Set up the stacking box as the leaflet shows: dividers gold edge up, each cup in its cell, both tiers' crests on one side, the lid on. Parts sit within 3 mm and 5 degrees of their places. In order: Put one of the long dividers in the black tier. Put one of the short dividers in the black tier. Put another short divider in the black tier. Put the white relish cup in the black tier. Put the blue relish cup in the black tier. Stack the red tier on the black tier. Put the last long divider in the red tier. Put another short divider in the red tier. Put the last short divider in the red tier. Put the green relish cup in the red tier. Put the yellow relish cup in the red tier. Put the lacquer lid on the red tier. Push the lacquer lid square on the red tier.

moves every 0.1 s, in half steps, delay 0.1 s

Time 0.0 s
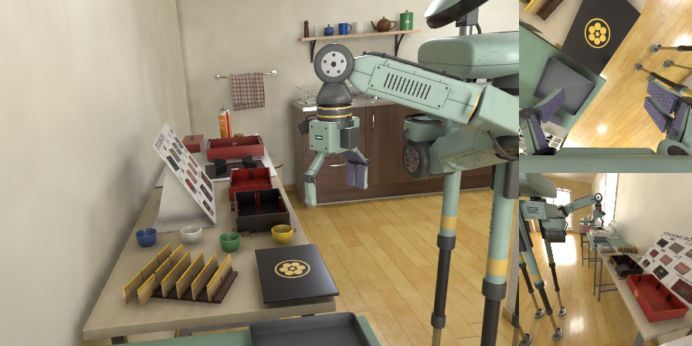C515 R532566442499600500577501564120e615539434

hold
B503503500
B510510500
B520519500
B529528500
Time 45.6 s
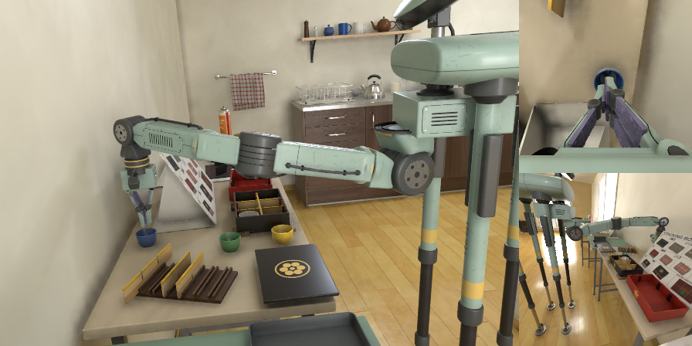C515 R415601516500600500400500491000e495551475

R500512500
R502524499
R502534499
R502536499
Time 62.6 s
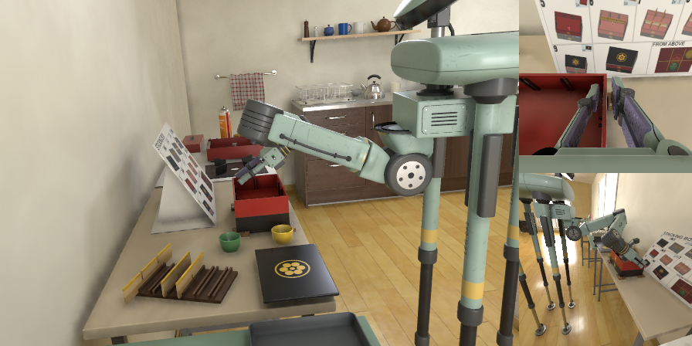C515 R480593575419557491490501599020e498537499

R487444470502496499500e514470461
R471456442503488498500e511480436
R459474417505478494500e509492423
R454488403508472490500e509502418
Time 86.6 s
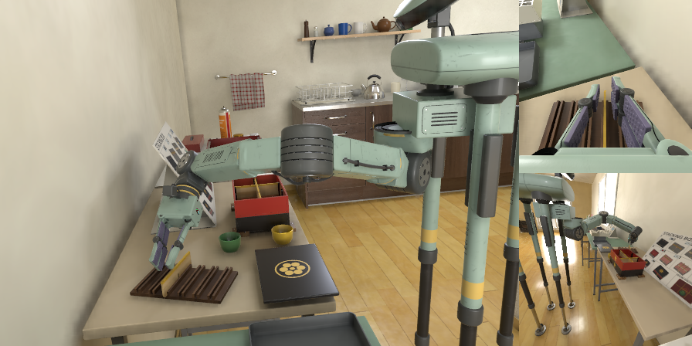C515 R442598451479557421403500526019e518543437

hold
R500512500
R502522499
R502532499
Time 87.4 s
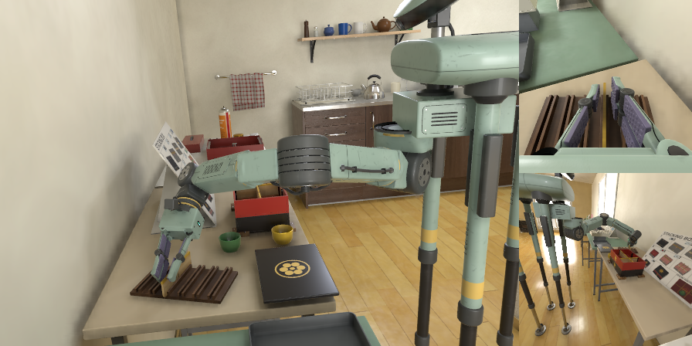C515 R443606450479557421403500526019e517547437

hold
R500500500501500502481
hold
hold
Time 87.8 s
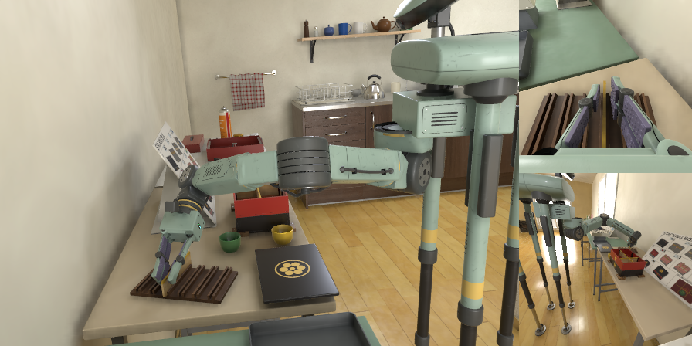C515 R443607451478557421403499526016e516548437

hold
hold
hold
hold
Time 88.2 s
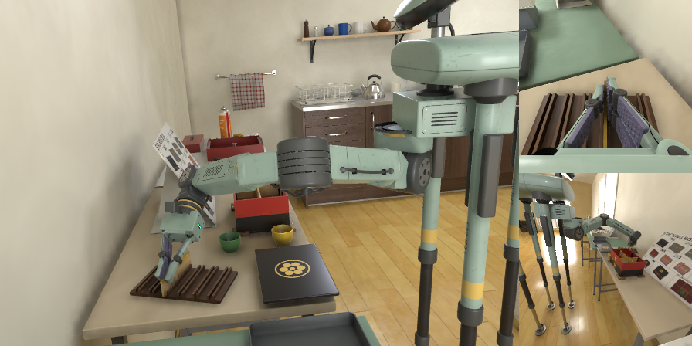C515 R443607451478557421403499526003e517548437

hold
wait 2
R500482500
R500462500
R501440502e511464505
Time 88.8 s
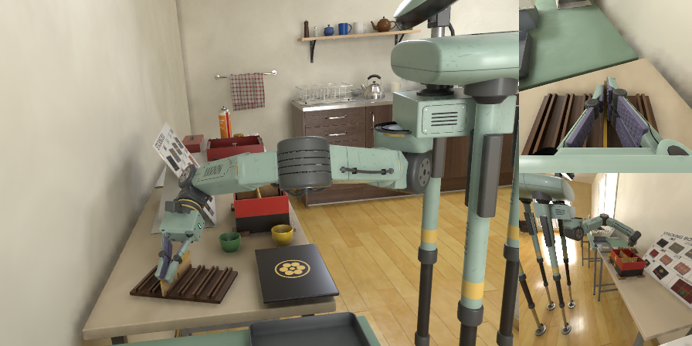C515 R442606451478557421403499526003e517547437

R503428505499502498500e515456504
R510418525499514498500e524450500
R520420547502526499500e534448496
R531432569502534499500e534452496
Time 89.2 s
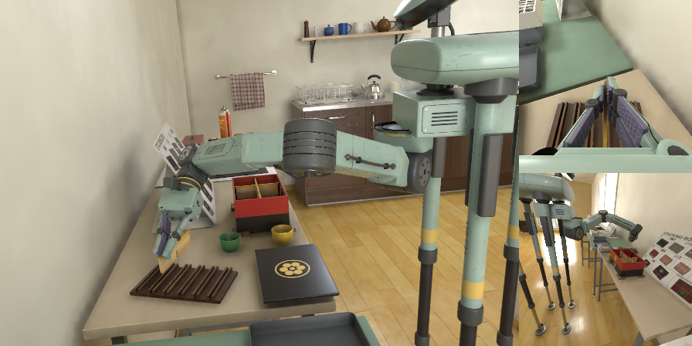C515 R443592453475557422405500530003e520539437

R536452582500536497500e526462499
R538468593500538497500
R541478593502538499500
R544486598503538498500
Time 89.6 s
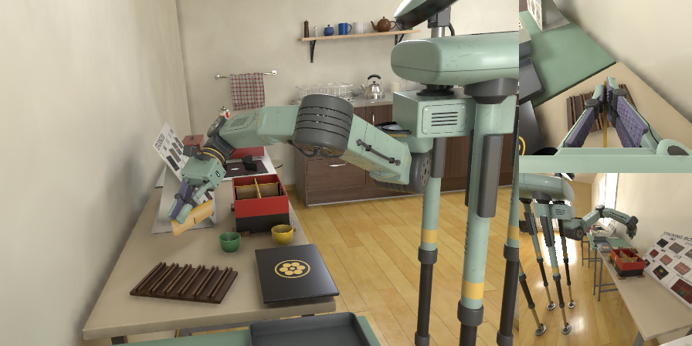C515 R451580469456558431416501554003e526530437

R543492599502538496500e499488508
R542496602500538497500e491488516
R544498601502540499500e489494515
R544500601503540498500e486498515
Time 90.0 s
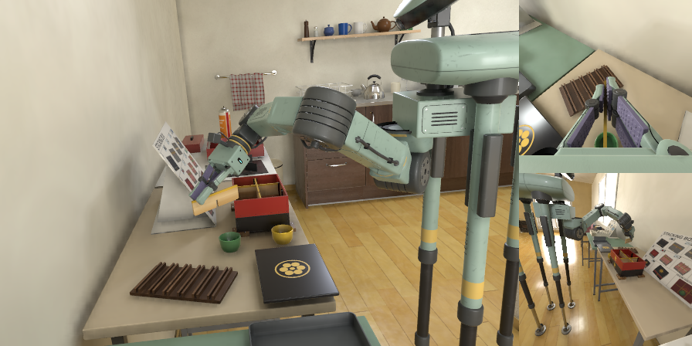C515 R460577490440559446434501575003e526528439

R543502599502538496500e468520517
R544502601502540496500e458536520
R543502599503538498500
R544502601502538499500
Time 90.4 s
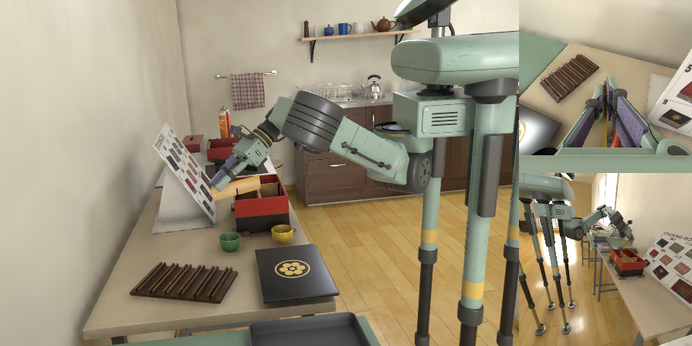C515 R470577512428561467459501591003e520531442

R544504601502538499500
R539508587502532499500
R533512575503526498500
R524520552502516499500
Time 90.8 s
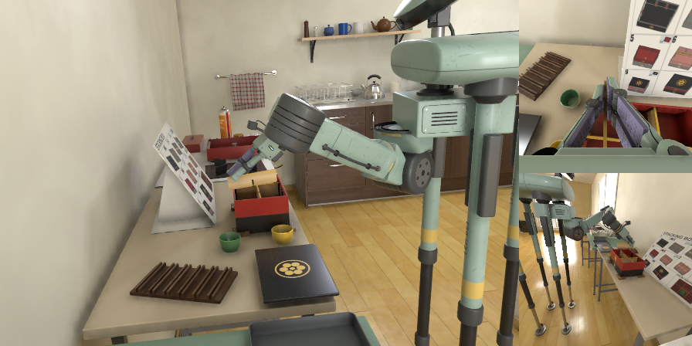C515 R479578532422561487484501599003e513531451

R510524525
R503516508
hold
hold
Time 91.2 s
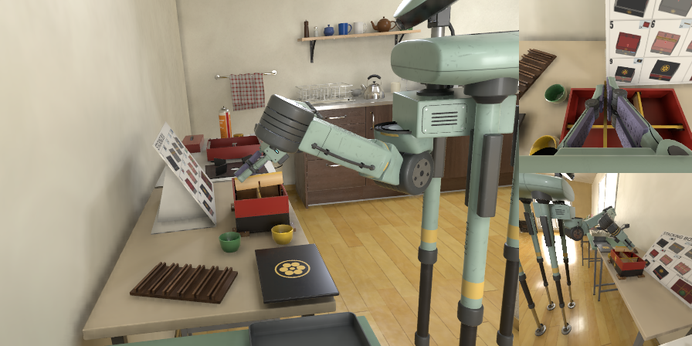C515 R482582539422562493491500600003e510532457

R500500500
hold
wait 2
R498504501
R498506501499500498500
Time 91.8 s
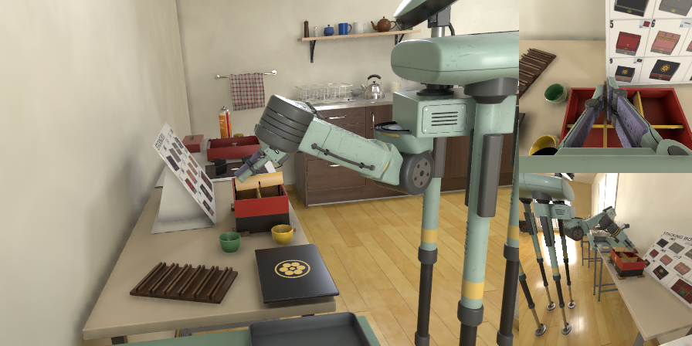C515 R482582539422562493491500600003e510532456

R497508500
R497508500
R496506501
R496506501501500502500
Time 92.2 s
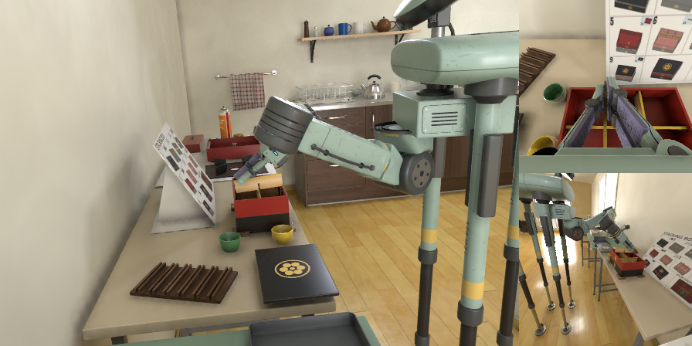C515 R482584539422562492491500600003e509533457

R497506500
R500508500500500503500
R503510500499500506500
R503514500499502506500
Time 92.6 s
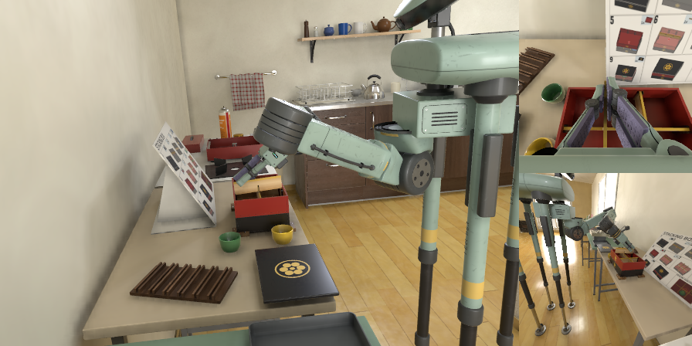C515 R481585539421561492490500600003e509533457

R503516500499502506500e499496508
R504520499501500504500e497496510
R503524500
R502526499
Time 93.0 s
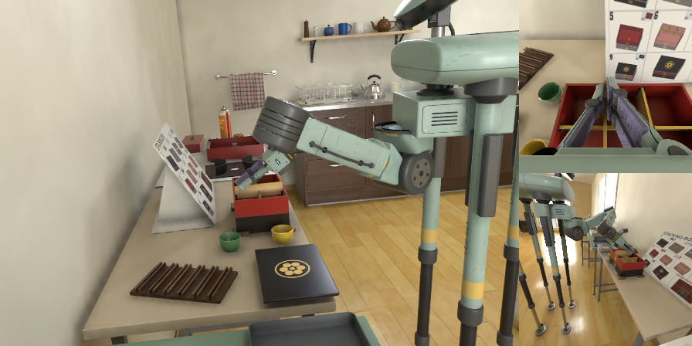C515 R482589539419558493491500600003e508533459

R500522500
R500518500
R500512500
R500510500498500501510
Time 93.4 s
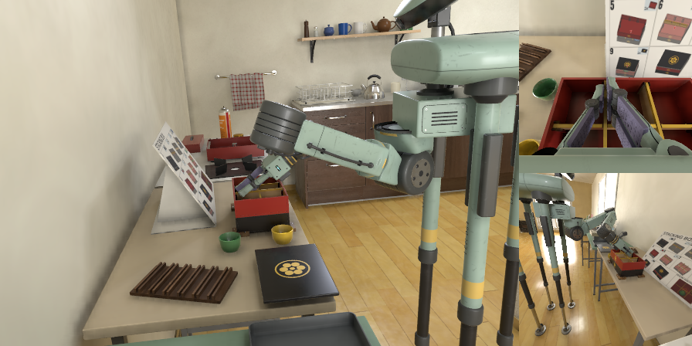C515 R482593539419558493491500600003e507534460

hold
R500502500500500500500
hold
hold
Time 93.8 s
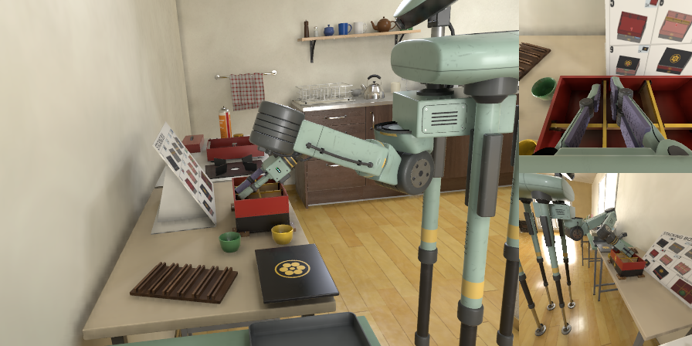C515 R482594539418557492491500600016e506535461

hold
R500482500
R500464500500500500484
R499446496
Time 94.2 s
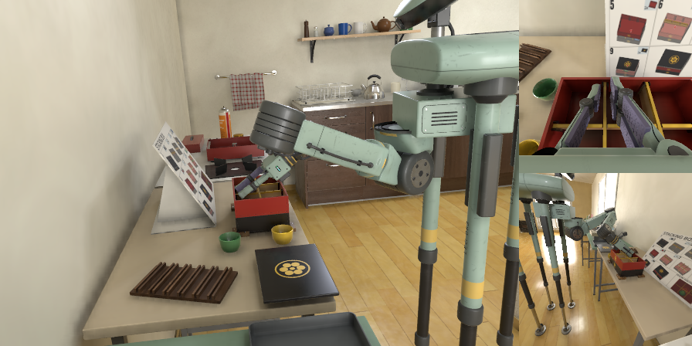C515 R482592539418557493491500600016e506535460

R498440490499500496500
R490454468501500484500
R485472447504500471500
R483488434505500465500
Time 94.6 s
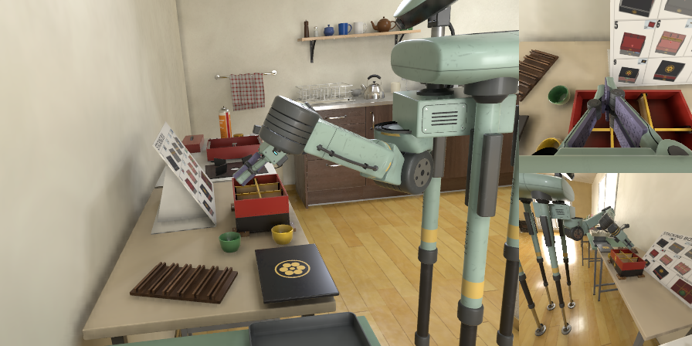C515 R481582534423564493491500600000e512533453

R483496434504500463500
R483500434502500462500
R483502434504500463500
R483506431504500463500e532534455
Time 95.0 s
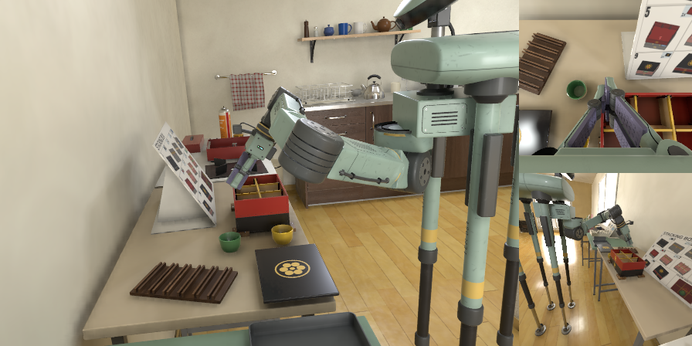C515 R477581520444582495491500600000e520542436

R485512433502500462500e526530464
R485522437502500462500e517530476
R486532442502498462500e518514480
R489544449504498463500e516498489
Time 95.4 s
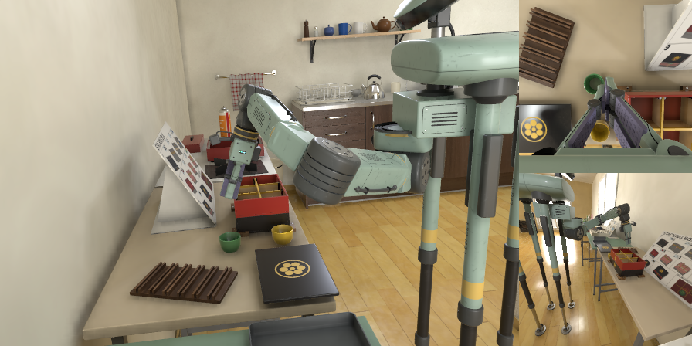C515 R474584506469595497492500600000e525549428

R491552460504500463500e505506494
R496554473503500469500e490528500
R497552485502500472500e482532505
R501544494500500483500e486524505
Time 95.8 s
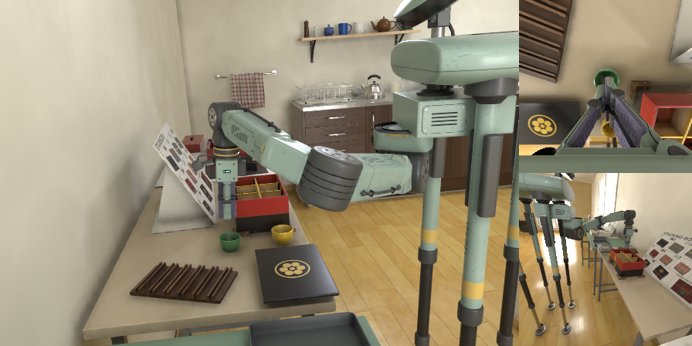C515 R472595499494600500491500600000e527552426

R500534497500500493500e492516503
R500520500
hold
R500500500500500500500
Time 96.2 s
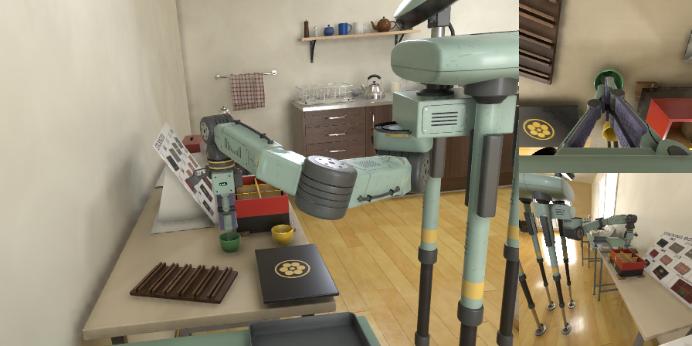C515 R472601498500600500491500600000e525556427

hold
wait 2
R502512499
R502524499
R500532497
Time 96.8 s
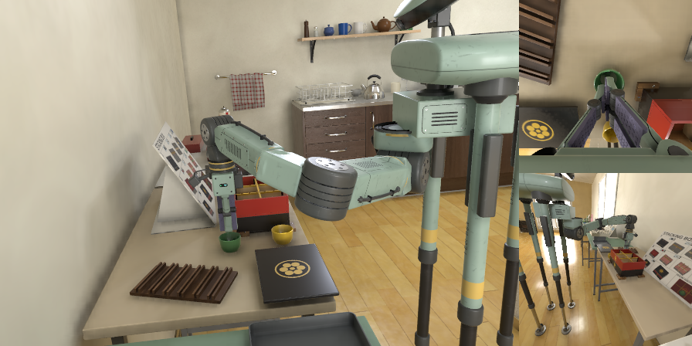C515 R473603498500600500491500600000e525557426

R499534498
R500530500
R500524500500500500520
R500512500e502500499
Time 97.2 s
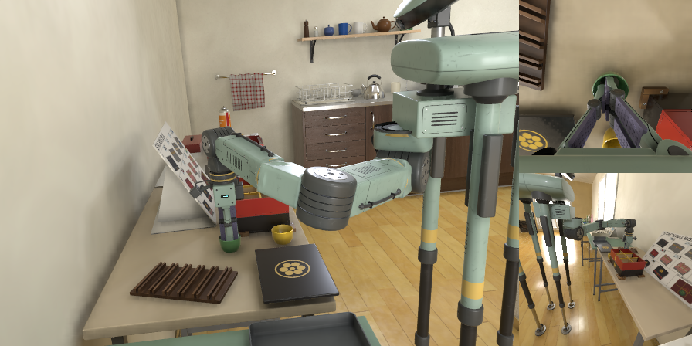C515 R473609498500600500491500600000e525561426

hold
hold
hold
R500502500
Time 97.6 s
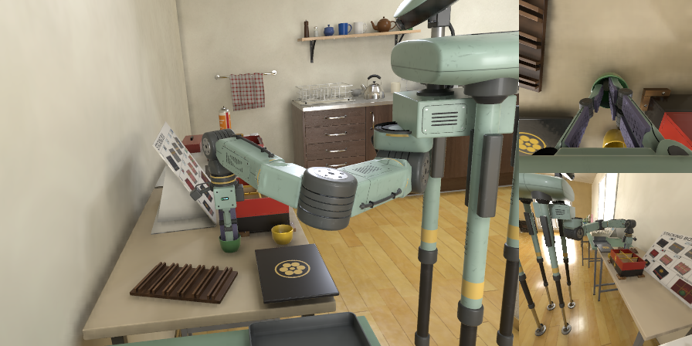C515 R473610498500600500491500600016e525561426

hold
hold
R500484500
R500464500
R500444500
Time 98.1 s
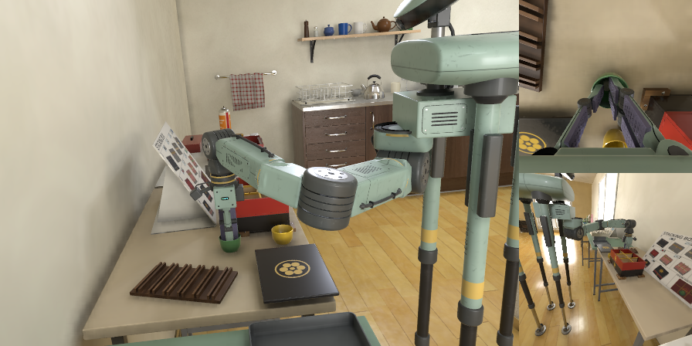C515 R473609498500600500491500600017e525561426

R501430502e501456509
R506414513e508422514
R515408529e506414523
R527416549e495432531
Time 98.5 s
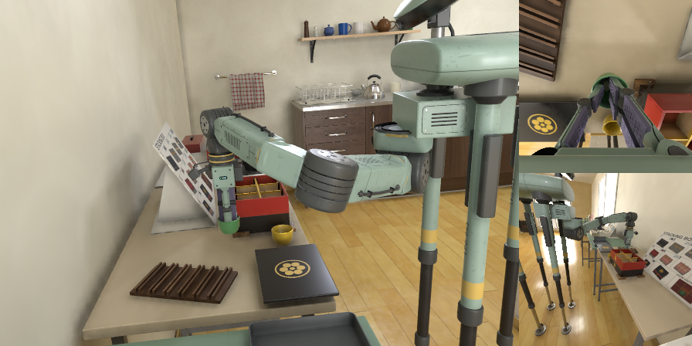C515 R473595499500600500491500600017e526550427

R538432568e484450536
R545456581e473468541
R550472589e462482546
R553488593e461484549
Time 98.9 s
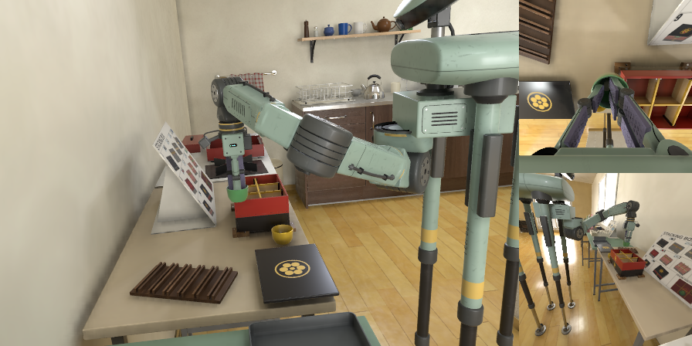C515 R481580512500600500491500600017e523539435

R555496596e463480555
R554500594e468476559
R551502594
R547506584e463492562
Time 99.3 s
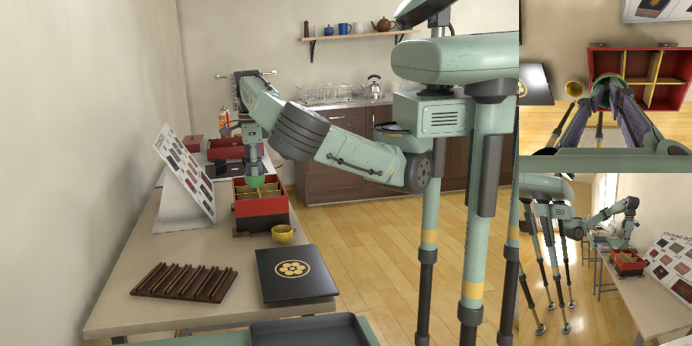C515 R492578532500600499491500600017e515534447

R538512568502498499500e468500552
R524520542e479506532
R511524519e481522515
R503516508e486524505
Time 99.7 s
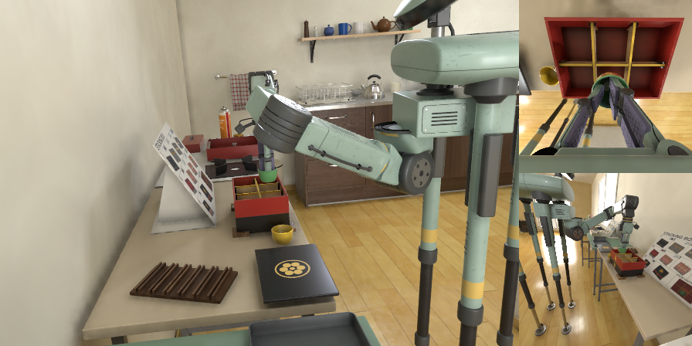C515 R500581547500600499491501600017e508533458

hold
hold
hold
hold
R502504499
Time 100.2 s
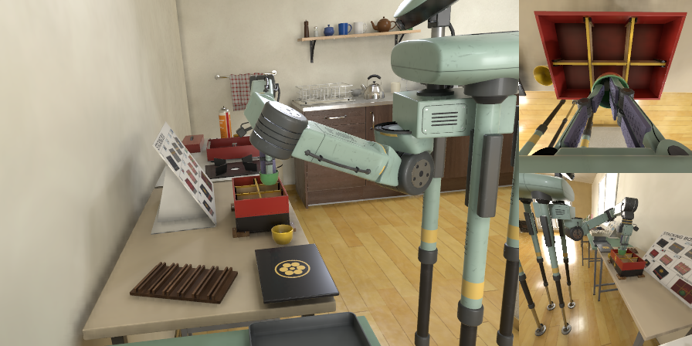C515 R501583548500600500490500600017e507536459

R502510499498502501500
R500514500
R500518500
R500522500
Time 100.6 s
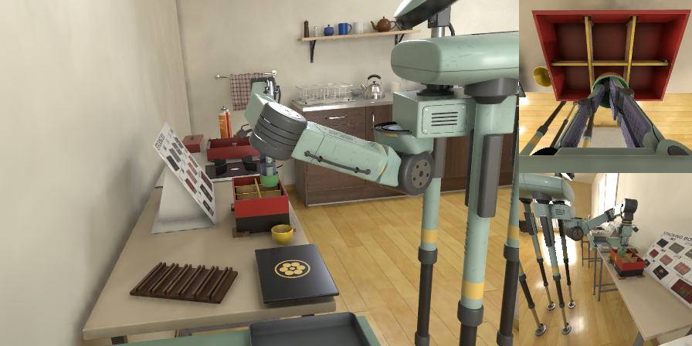C515 R501585548500600499491501600017e506536459

R500526500
R500528500
R500528500
R499528498e499506496
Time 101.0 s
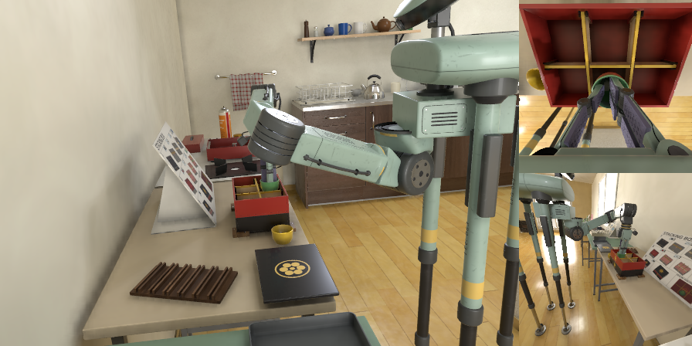C515 R501590548500600499491501600017e505539459

R500524500
R500516500
R500510500
hold
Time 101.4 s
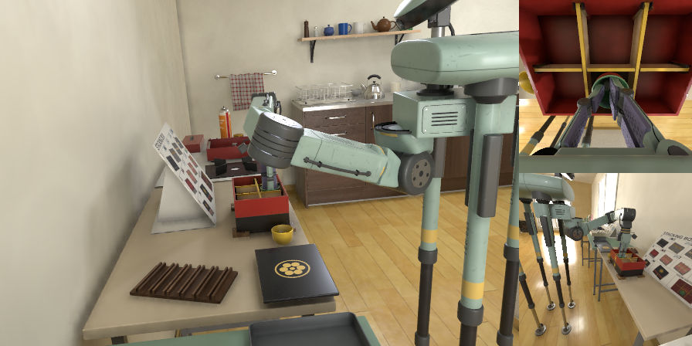C515 R501595548500600499491501600017e505541458

hold
R500500500500500500490
R500502500500500500490
R500502500500500500490
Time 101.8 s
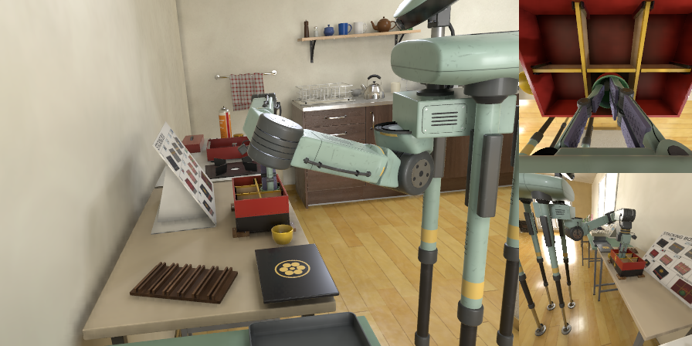C515 R501595548500600499491501600016e505541458

R500502500500500500492
R500500500500500500490
hold
hold
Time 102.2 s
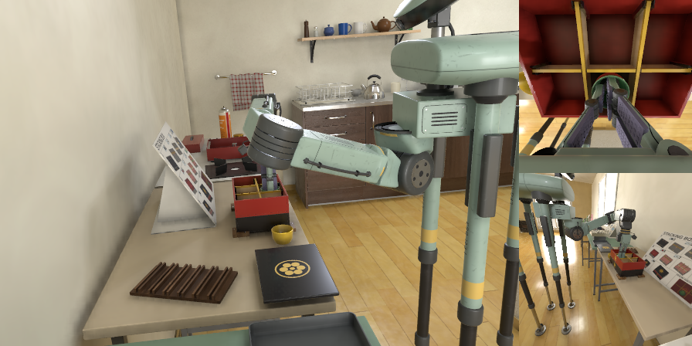C515 R501596548500600499491501600001e505541458

hold
hold
hold
R500484500
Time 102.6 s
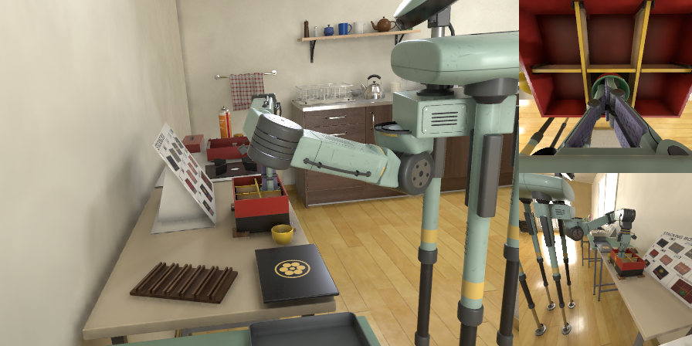C515 R501596548500600499491501600000e505541458

R500466500
R501450494
R504444485500504500500e515478490
R507450454500516500500e526490460
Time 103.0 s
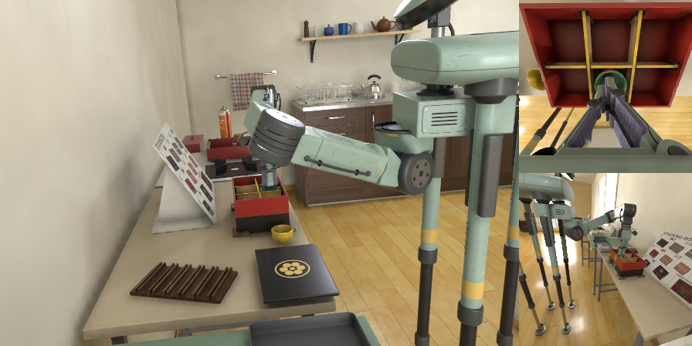C515 R501588547500600500492500600000e505539458

R509466423500526500500e533514433
R512482402500532500500e541532415
R512496399500534500500e546538416
R511506397499536498500e565524411
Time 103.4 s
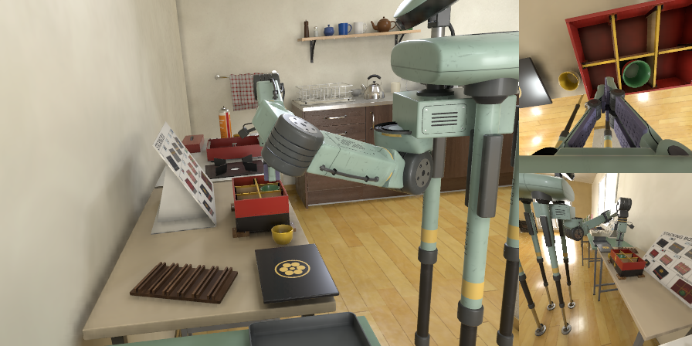C515 R503581530499600500511500599000e512541446

R510518400499536498500e581510414
R511540412499536498500e578518423
R512560426499534498500e568526437
R507568451499530498500e551520457
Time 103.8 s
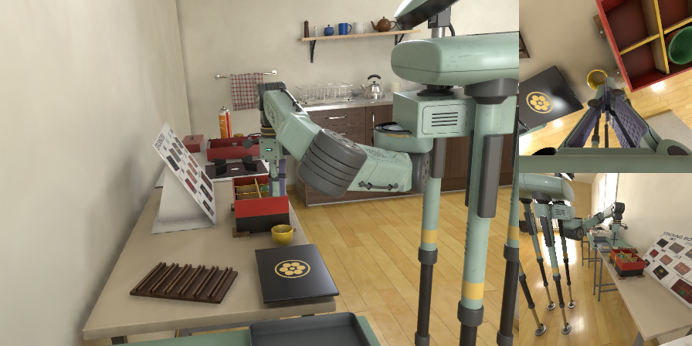C515 R505587511499600501536500593000e528546427

R502566472498524501500e528524473
R501552487498514501500e510526483
R499536496500506500500e501520494
R499518498
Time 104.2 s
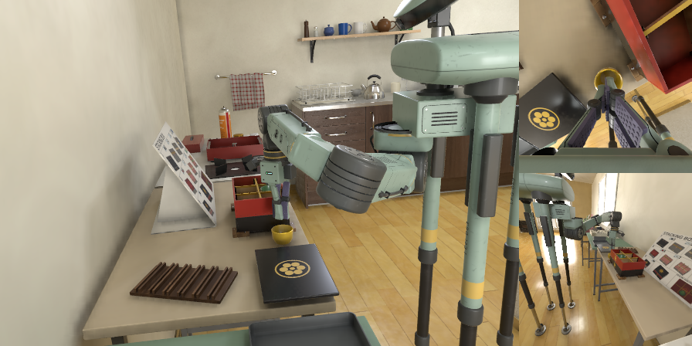C515 R506600505500600500549500587000e535551421

hold
hold
hold
hold
R502512499
